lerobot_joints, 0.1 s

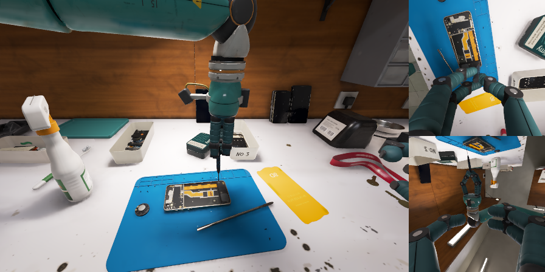R joints -15 49 3 120 -40 44 -5, 338 -222 932, 50 87 0, -87 50 -1, 33, tips 0 -26 130, 12 25 131, -12 24 131. L joints 89 22 -73 78 -101 87 64, 473 -39 862, 0 1 -100, 99 -17 0, 0, tips 0 9 145, 12 -7 147, -12 3 143. Torso joints 470. Base. Head -1 29. Camera 199 -1 1047, 88 -1 -48, -1 -100 0
{"right_j1.pos": -14.5, "right_j2.pos": 49.4, "right_j3.pos": 2.7, "right_j4.pos": 119.6, "right_j5.pos": -40.2, "right_j6.pos": 43.9, "right_j7.pos": -5.4, "right_grip.pos": 27, "right_thumb_x.pos": 0.0, "right_thumb_y.pos": -26.0, "right_thumb_z.pos": 129.7, "right_index_x.pos": 11.5, "right_index_y.pos": 24.7, "right_index_z.pos": 131.1, "right_middle_x.pos": -11.5, "right_middle_y.pos": 24.5, "right_middle_z.pos": 130.7, "left_j1.pos": 89.2, "left_j2.pos": 22.0, "left_j3.pos": -72.9, "left_j4.pos": 77.9, "left_j5.pos": -100.8, "left_j6.pos": 87.0, "left_j7.pos": 63.6, "left_grip.pos": 0, "left_thumb_x.pos": 0.0, "left_thumb_y.pos": 8.8, "left_thumb_z.pos": 145.3, "left_index_x.pos": 11.5, "left_index_y.pos": -7.3, "left_index_z.pos": 146.9, "left_middle_x.pos": -11.5, "left_middle_y.pos": 2.8, "left_middle_z.pos": 143.3, "t1.pos": 469.8, "forward.pos": 0.0, "left.pos": 0.0, "turn_left.pos": 0.0, "pan.pos": -0.6, "tilt.pos": 28.5}

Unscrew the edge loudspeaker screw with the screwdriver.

{"right_j1.pos": -14.5, "right_j2.pos": 49.4, "right_j3.pos": 2.7, "right_j4.pos": 119.6, "right_j5.pos": -40.2, "right_j6.pos": 43.9, "right_j7.pos": -5.4, "right_grip.pos": 27, "right_thumb_x.pos": 0.0, "right_thumb_y.pos": -25.6, "right_thumb_z.pos": 130.0, "right_index_x.pos": 11.5, "right_index_y.pos": 24.8, "right_index_z.pos": 131.0, "right_middle_x.pos": -11.5, "right_middle_y.pos": 24.9, "right_middle_z.pos": 130.5, "left_j1.pos": 88.9, "left_j2.pos": 21.2, "left_j3.pos": -72.1, "left_j4.pos": 76.9, "left_j5.pos": -101.3, "left_j6.pos": 87.7, "left_j7.pos": 78.7, "left_grip.pos": 0, "left_thumb_x.pos": 0.0, "left_thumb_y.pos": -2.4, "left_thumb_z.pos": 140.2, "left_index_x.pos": 11.5, "left_index_y.pos": 10.0, "left_index_z.pos": 138.6, "left_middle_x.pos": -11.5, "left_middle_y.pos": 5.7, "left_middle_z.pos": 142.0, "t1.pos": 469.8, "forward.pos": -0.1, "left.pos": -0.1, "turn_left.pos": 0.0, "pan.pos": -0.6, "tilt.pos": 28.3}
